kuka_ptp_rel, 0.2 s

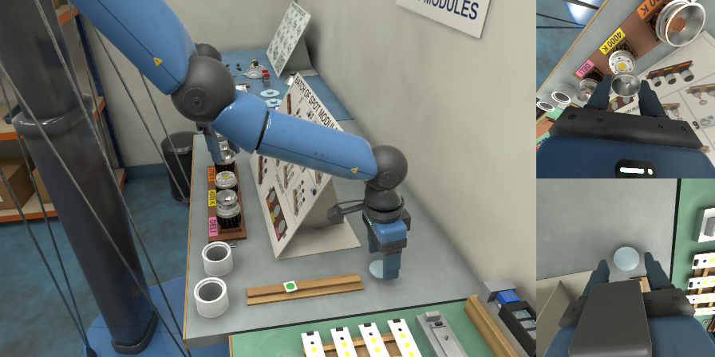R joints -5 29 41 1 -63 -11, 601 -168 37, 12 3 -99, 26 -97 0, 64. L joints -45 -28 124 -2 -87 9, 241 68 137, 14 -9 -99, 58 81 1, 48. Torso joints 835. Base. Camera 456 -735 605, -11 82 -56, 99 11 -4

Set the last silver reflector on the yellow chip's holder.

R: PTP_REL {A1 -0.01, A2 0.03, A3 -0.07, A4 -0.01, A5 0.03, A6 0.01}
L: PTP_REL {A1 -1.31, A2 0.20, A3 -2.41, A4 0.24, A5 2.04, A6 0.70}
L: GRIP(44.8)
